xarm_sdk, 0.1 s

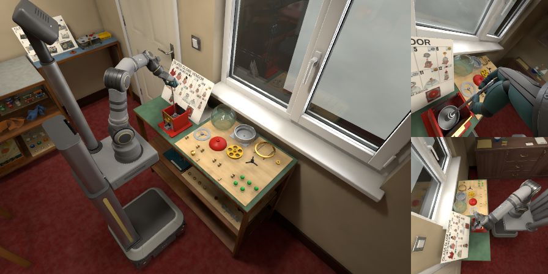R 458 117 1114, 19 9 -98, 37 -93 -1, 8, tips 15 25 90, 15 54 92, 5 37 62. Base. Camera -182 -845 1920, 47 49 -74, 73 -69 0
arm.set_servo_cartesian([457.8, 116.8, 1113.7, -179.5, -12.1, 21.7])
arm.set_gripper_position(86)
arm.move_thumb(14.8, 24.8, 90.4)
arm.move_index(14.5, 54.3, 91.8)
arm.move_middle(5.5, 36.9, 61.6)
base.move(0.0, 0.0, 0.0)

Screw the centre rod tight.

arm.set_servo_cartesian([457.0, 115.8, 1113.6, -179.8, -12.3, 57.2])
arm.set_gripper_position(89)
arm.move_thumb(15.0, 24.3, 90.3)
arm.move_index(14.4, 54.5, 91.3)
arm.move_middle(5.5, 36.9, 62.1)
